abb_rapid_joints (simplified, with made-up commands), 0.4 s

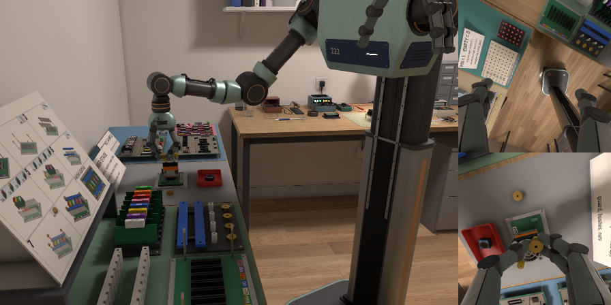R joints 32 16 69 14 -102 29, 574 -362 108, 0 0 -100, 82 -57 0, 11, tips 0 -15 145, 12 13 146, -12 13 146. L joints -2 146 113 -36 69 -77, 411 362 495, 0 0 -100, 0 -100 0, 126, tips 0 75 145, 12 -74 147, -12 -74 147. Torso joints 806. Base. Camera 948 782 526, -45 -83 -33, -88 48 0
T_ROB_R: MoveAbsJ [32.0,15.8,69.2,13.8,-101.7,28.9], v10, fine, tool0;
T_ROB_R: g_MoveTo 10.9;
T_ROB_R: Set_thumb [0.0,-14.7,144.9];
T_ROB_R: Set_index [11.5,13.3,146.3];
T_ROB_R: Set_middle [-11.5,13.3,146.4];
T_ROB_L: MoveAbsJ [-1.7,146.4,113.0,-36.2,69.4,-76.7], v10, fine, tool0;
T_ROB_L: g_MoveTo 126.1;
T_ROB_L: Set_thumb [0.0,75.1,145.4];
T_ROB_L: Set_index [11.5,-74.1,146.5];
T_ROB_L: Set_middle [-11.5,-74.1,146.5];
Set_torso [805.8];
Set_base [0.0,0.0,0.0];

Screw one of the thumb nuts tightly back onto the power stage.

T_ROB_R: MoveAbsJ [32.2,15.6,68.9,13.5,-101.6,65.3], v10, fine, tool0;
T_ROB_R: g_MoveTo 0.2;
T_ROB_R: Set_thumb [0.0,10.9,131.4];
T_ROB_R: Set_index [11.5,-6.8,136.8];
T_ROB_R: Set_middle [-11.5,-7.6,136.9];
T_ROB_L: MoveAbsJ [-1.6,146.3,113.0,-36.3,69.4,-76.6], v10, fine, tool0;
Set_base [0.0,-0.1,0.0];
